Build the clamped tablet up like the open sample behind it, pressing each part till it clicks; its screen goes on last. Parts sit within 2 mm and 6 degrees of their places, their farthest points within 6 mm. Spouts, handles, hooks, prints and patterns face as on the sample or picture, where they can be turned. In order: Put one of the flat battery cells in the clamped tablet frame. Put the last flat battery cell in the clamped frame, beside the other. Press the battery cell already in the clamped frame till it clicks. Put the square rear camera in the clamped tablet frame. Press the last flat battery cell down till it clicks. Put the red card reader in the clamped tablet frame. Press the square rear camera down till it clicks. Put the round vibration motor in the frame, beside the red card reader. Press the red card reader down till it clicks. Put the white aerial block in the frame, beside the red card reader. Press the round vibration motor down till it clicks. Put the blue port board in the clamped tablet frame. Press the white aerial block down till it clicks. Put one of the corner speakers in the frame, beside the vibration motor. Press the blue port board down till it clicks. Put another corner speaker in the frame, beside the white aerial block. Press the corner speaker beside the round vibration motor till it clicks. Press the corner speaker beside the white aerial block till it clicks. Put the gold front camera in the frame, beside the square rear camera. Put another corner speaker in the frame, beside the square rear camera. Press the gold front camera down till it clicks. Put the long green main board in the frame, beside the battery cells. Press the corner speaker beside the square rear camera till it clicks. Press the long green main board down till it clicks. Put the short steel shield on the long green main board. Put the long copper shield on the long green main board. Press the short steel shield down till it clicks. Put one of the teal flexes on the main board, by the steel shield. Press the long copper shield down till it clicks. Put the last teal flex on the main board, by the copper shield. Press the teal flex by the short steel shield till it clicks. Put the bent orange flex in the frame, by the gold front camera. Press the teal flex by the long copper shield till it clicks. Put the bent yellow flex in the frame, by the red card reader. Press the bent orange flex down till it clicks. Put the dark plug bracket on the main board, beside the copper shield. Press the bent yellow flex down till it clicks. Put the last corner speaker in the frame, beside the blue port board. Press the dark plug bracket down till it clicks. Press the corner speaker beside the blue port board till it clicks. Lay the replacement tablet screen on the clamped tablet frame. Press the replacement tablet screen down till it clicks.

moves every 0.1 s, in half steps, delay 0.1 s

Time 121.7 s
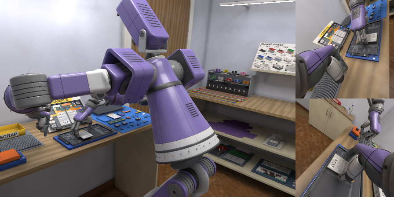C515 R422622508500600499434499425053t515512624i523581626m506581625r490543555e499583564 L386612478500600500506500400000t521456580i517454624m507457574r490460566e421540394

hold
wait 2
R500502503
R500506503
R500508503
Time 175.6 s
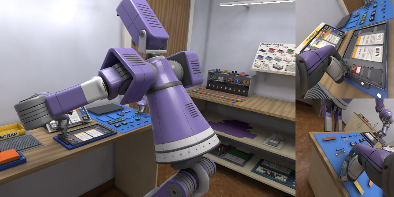C515 R497631620501600500477500403014t517526607i517568608m506543574r490540566e544558594 L400623502500600500506500400000t521456580i518452625m507457574r490460566e415560408

Rt500500499i500498499m500500499
Rt500501499m500500497r500500497
R500500500t500503499i500496499 L500504503
R500496500m500500497r500500497 L500508500
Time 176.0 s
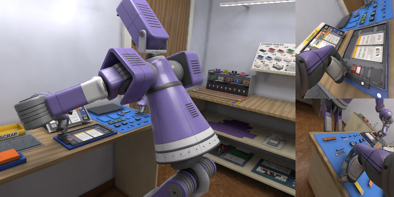C515 R497631620501600500477500403014t517525606i517566608m506543573r490540565e544558594 L399623502500600500506500400000t521456580i518452625m507457574r490460566e415560408

R500490500m500500497r500500497 L500512500
R500484500m500500497 L501516499
R499482499i501496498m500500497r500501498 L500522497
R497482500 L502526496i499497501
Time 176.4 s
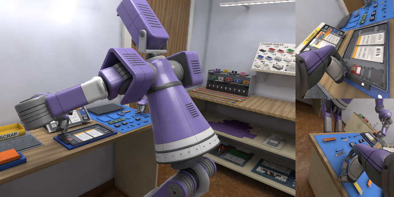C515 R498629620501600500477500403014t517526607i517566608m506543569r490540561e544557594 L399623503500600500506500400000t521456580i518454624m507457574r490460566e415561408

R497484500 L500530494i499497501
R499486501 L502532493i499496501
R499488501
L502532490i498493502
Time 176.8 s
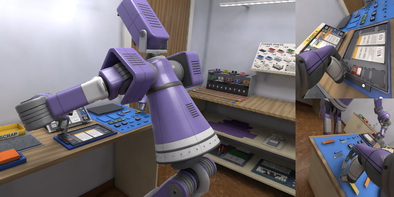C515 R498626620501600500477500403014t517526607i518566608m506543567r490541560e546555595 L399624504500600502506502400000t521456580i518457623m507457574r490460566e415561408

Li498492503
Li498491503
hold
Li498490503
Li498489504
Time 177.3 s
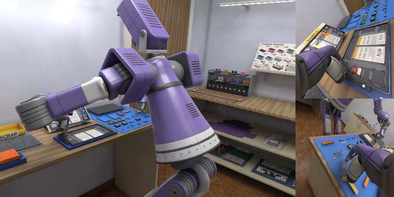C515 R498625620501600500477500403014t517526607i518566608m506543567r490541560e546555595 L399624504500600502506502400000t521456580i518456622m507457574r490460566e415562408

R494500500 Li497488504
hold
Li498489503
Li497487504
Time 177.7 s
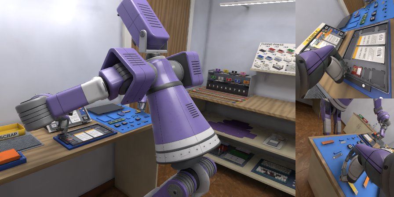C515 R497625619501600500477500403014t517526607i518566608m506543567r490541560e546555595 L399624504500600502506502400000t521456580i518456623m507457574r490460566e415561408

Li497485504
R496500498 L502528490i498490504
R488498487500502500500 L502504490i497486504
R476498470500504500500 L498478486497500500500i498493503
R463498447499506499500 L482460468i499497501
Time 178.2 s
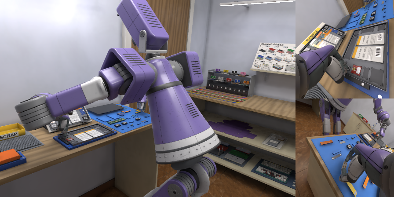C515 R496625618501600500476500403014t517526607i518566608m506543567r490541560e546555595 L400623503500600500506500400000t521456580i517449625m507457574r490460566e415561408

R454498431497508500500e513496499 L466452444i501505499
R445498418496510501500e510496499 L452464422i501505499
R440496412496512501500 L445480412
R437498409496512501500 L444488411i500502500
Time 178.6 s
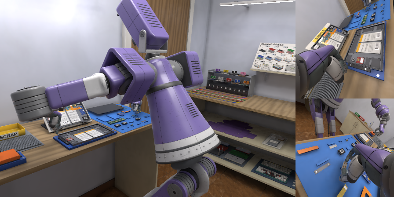C515 R486625603501600498470499405014t517526607i518566608m506543567r490541560e549554595 L392615490500600500506500400000t521456580i517451625m507457574r490460566e417551401

R437498409499512501500 L443490409
R439498407499510501500e483504499 L447492413
R439496407496510501500e476504500 L451492421
R438496410496512501500e472508498 L462494437
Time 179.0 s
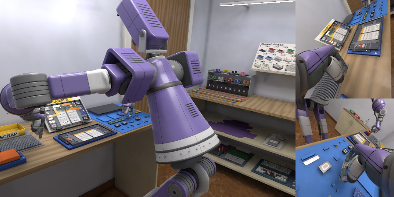C515 R473624584500600497463498407014t517526607i518566608m506543567r490541560e547556594 L381613472500600501506501400000t521456580i517452625m507457574r490460566e421540394

R439500407496512501500e466512498 L473496455
R436496407497512503500e459510496 L487496477
R439498407497512503500e455510495
R438496410497512503500e449510492
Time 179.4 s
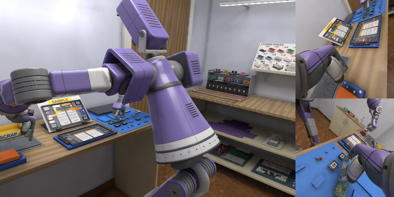C515 R462623567500600495456495410014t517526607i518566608m506543567r490541560e540558594 L376612464500600500506500400000t521456580i517452625m507457574r490460566e423536392

R440498412496510501500e445510490
R436496407496510501500e437510487
R438498410499512501500e436508485
R438496410499512501500e434506481
